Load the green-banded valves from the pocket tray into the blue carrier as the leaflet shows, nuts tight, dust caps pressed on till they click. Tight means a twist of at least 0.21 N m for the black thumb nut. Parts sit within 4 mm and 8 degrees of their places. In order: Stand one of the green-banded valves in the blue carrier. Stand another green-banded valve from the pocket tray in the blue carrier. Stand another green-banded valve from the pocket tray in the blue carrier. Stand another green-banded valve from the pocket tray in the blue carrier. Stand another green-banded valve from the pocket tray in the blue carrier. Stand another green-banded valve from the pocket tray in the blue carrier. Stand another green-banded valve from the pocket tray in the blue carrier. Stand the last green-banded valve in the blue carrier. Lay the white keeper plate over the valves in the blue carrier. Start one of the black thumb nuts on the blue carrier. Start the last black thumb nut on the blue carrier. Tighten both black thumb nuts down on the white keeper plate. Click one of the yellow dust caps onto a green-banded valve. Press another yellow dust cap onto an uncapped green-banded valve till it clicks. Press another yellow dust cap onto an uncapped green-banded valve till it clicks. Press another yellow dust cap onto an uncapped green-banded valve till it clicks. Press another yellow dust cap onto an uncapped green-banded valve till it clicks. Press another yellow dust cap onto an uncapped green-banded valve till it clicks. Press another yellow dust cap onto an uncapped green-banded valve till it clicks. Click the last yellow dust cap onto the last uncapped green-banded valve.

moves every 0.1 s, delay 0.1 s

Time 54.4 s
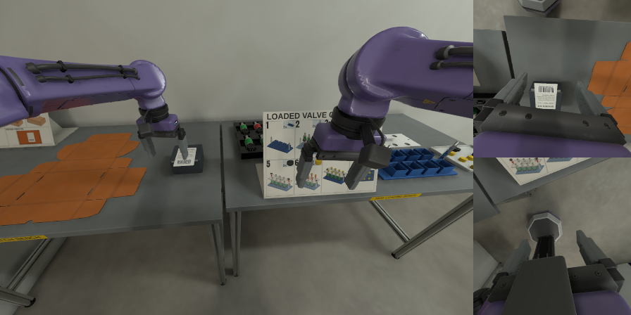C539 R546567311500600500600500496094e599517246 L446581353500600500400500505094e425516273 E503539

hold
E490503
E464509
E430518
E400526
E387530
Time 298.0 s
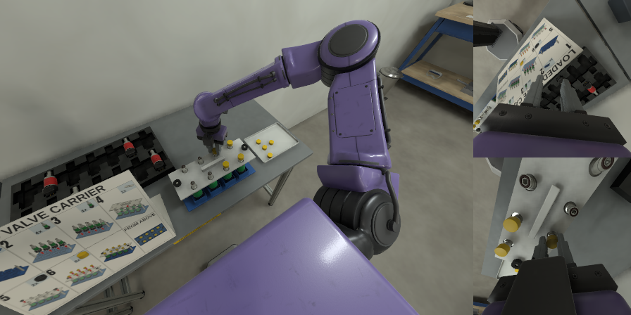C556 R478633348500600500404500528023e552539335 L355587261500600500408500539036e377554183 E467556

R500498500
hold
hold
R500498500500500500515
R500498500500500500510
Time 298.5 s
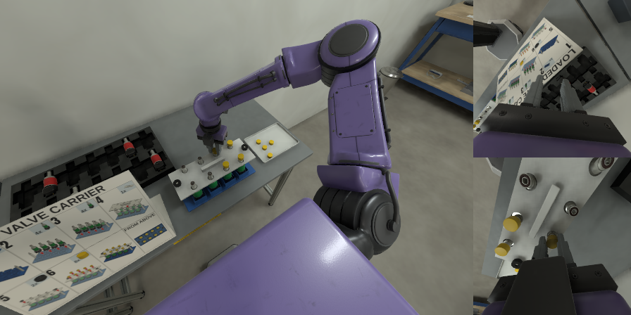C556 R478633348500600500404500528038e551539335 L355587261500600500408500539036e377554183 E467556

hold
hold
R501496501500501500500
R503488502499504500500e506498498
R510481507498513499500e512494496
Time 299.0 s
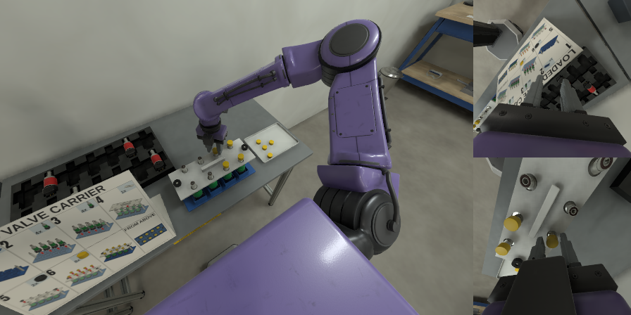C556 R478632348500600500404500528033e552538335 L355587261500600500408500539036e377554184 E467556

R522478513496526498500e518492494
R535479520495540496500e524489491
R547482526494550495500
R555488527494555493500
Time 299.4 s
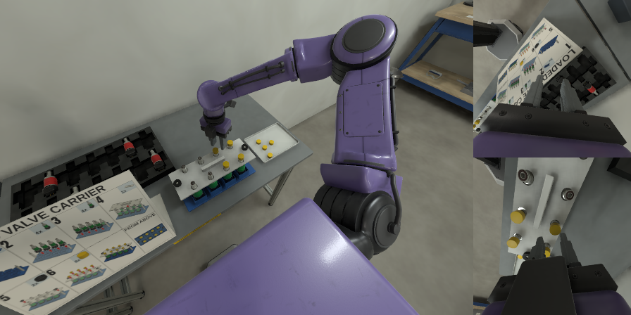C556 R485626353501600496416503555033e559536333 L355587261500600500408500539036e377554184 E467556

R560496526494557493500
R562506523496558492500e528495489
R562516520499559492500e527498490
R562526516501559493500
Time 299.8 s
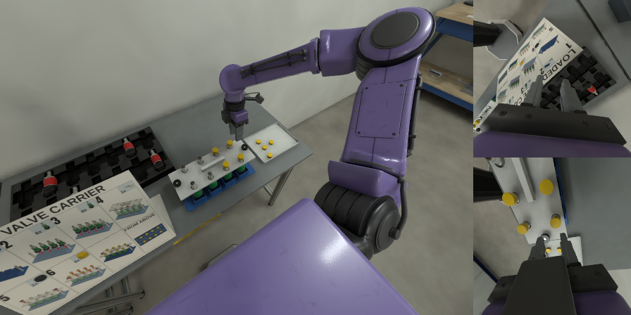C556 R504624361504599489465512593033e569533329 L355587261500600500408500539036e377554184 E467556

R562536513504559494500
R561545509506558495500
R558552504508557497500
R551553501509553498500e509501496
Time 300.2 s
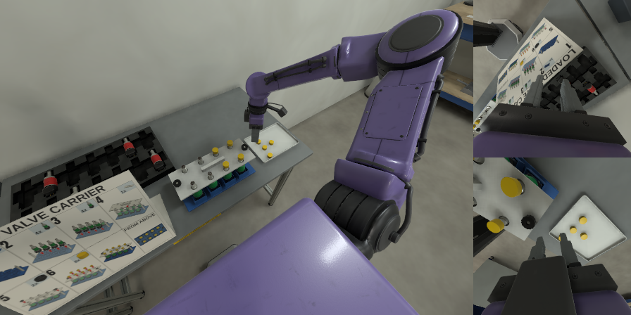C556 R523636365503600491530508595033e575533326 L355587261500600500408500539036e377554184 E467556

R542550498508547500500
R531541497506539500500
R521529497504530500500
R513518498503521500500
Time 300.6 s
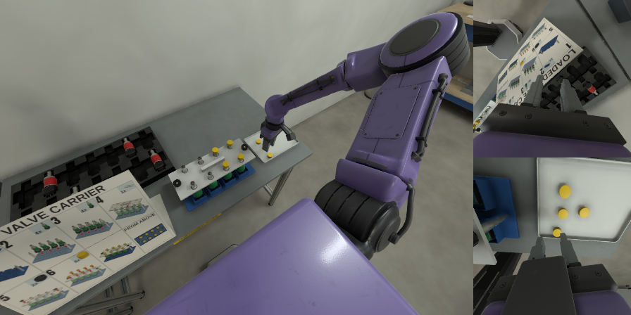C556 R536652365500600498573501568033e576534326 L355587261500600500408500539036e377554184 E467556

hold
hold
hold
hold
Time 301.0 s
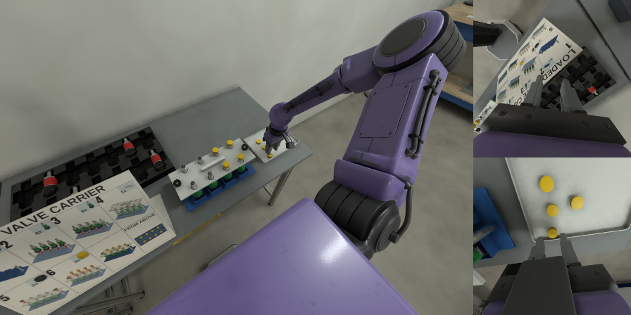C556 R539655364500600500582500557033e574533327 L355587261500600500408500539036e377554184 E467556

hold
R500508500
R499516501
R500522501
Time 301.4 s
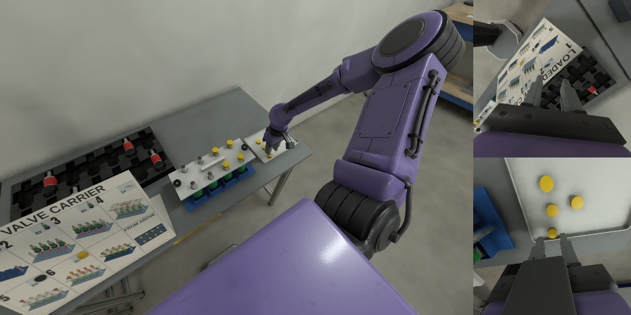C556 R539657364500600500582500557033e573534328 L355587261500600500408500539036e377554184 E467556

R500523501
R500520501e497514509
R500516500e498512507
R500510500
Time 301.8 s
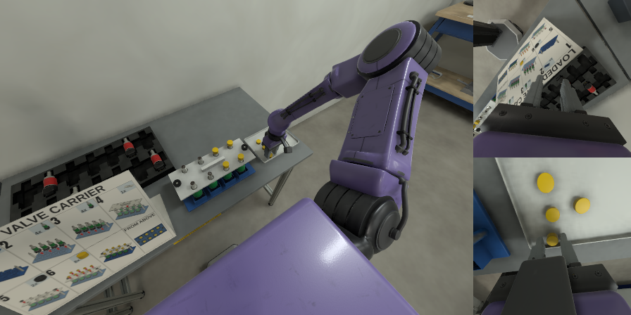C556 R539663365500600500582500557033e572539331 L355587261500600500408500539036e377554183 E467556

R500505500500500500467
hold
hold
hold
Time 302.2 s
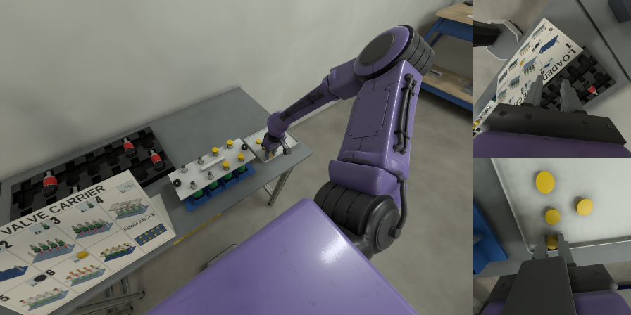C556 R539665365500600500582500557023e571540332 L355587261500600500408500539036e377554184 E467556

R500498500
R499489499
R497476498
R489460493499501501500
R481447487497502500500
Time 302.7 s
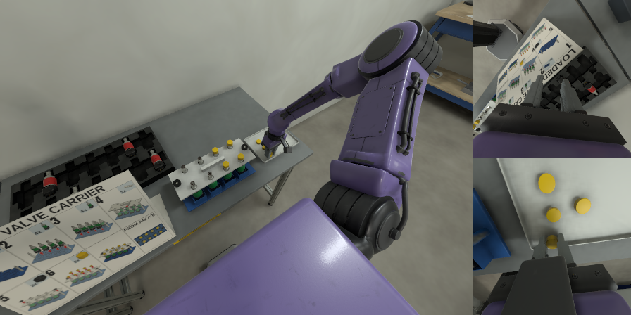C556 R538659364500600500582500557023e572536329 L355587261500600500408500539036e377554183 E467556

R471438480496502500500e503465474
R464434474495502500500e500465472
R457436469496500500500e496467473
R451441465497496500500e490470475
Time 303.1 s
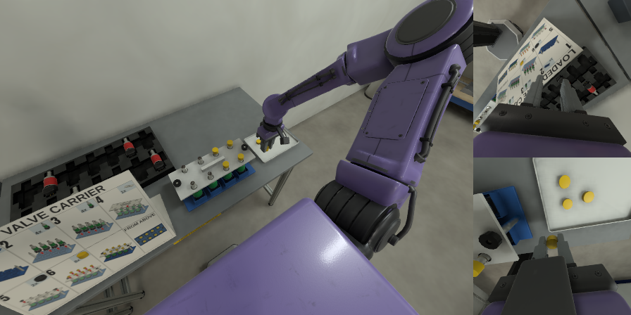C556 R528639357499600497583502555023e573524320 L355587261500600500408500539036e377554184 E467556

R445450461498488500500
R441459458499480501500
R436468455500473501500
R433476455501469501500e470490499
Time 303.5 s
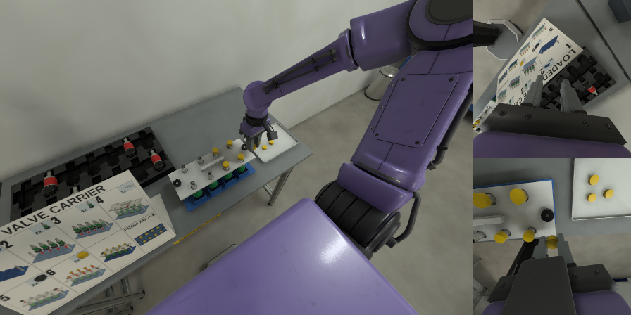C556 R509624345500600496572503569023e566517314 L355587261500600500408500539036e377554184 E467556

R431483454502468501500e462493502
R431488454502470501500e457495504
R434493456502476501500e452495501
R440497460502482501500e452497500
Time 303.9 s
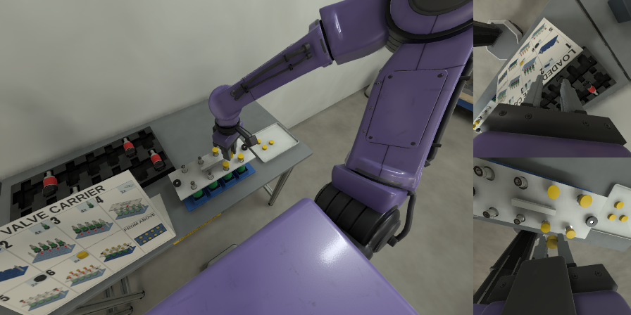C556 R488619331501600499546500589023e553514315 L355587261500600500408500539036e377554184 E467556

R454503469501489501500
R469507479
R484507489
hold
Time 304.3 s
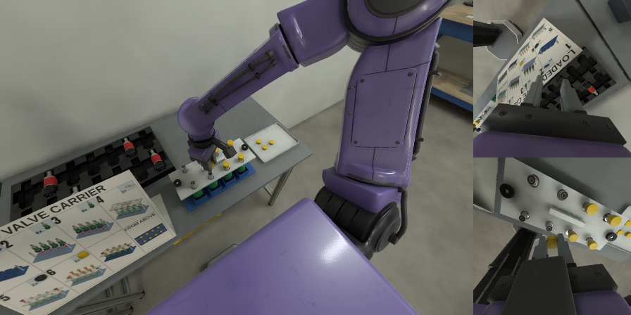C556 R476621322501600500538500593023e542514315 L355587262500600500408500539036e378554184 E467556

R498502499
hold
hold
hold
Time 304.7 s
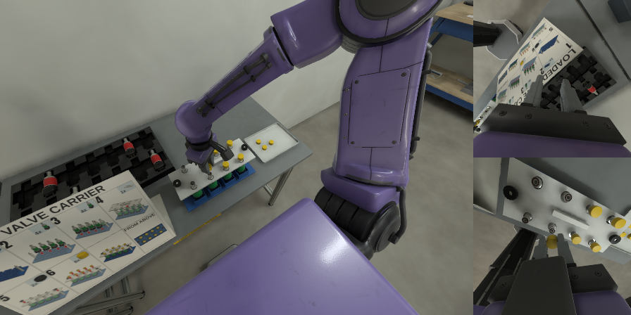C556 R475621322500600500537500593023e541514315 L355587261500600500408500539036e377554184 E467556

R500509500
R500517501
R500525501
R499526501
